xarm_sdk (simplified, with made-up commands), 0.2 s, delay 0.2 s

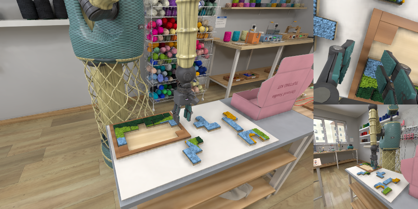R 597 -302 77, 0 0 -100, -68 -74 0, 50. Camera 774 -937 537, -38 77 -51, 90 44 -1
arm.set_servo_cartesian([597.5, -301.7, 76.9, -180.0, -0.2, -42.5])
arm.set_gripper_position(382)

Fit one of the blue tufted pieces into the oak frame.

arm.set_servo_cartesian([715.0, -290.2, 83.8, -180.0, -0.2, -43.0])
